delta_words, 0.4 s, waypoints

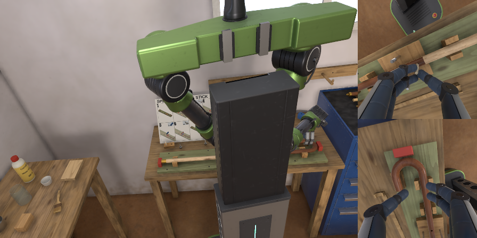R 552 1055 1083, 0 100 0, -14 0 -99, 35, tips 0 -27 145, 12 26 146, -12 26 146. L 264 1071 1083, 3 100 -5, -84 5 54, 0, tips 0 8 145, 12 -9 146, -12 -4 145. Base. Camera 1171, -9 60 80, 99 15 0

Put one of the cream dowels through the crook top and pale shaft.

R left 1 tipaway 0 open 1t500500500i500501500m500500500 L down 6 tipaway 0t500497499i500506498m500500500 B500500500
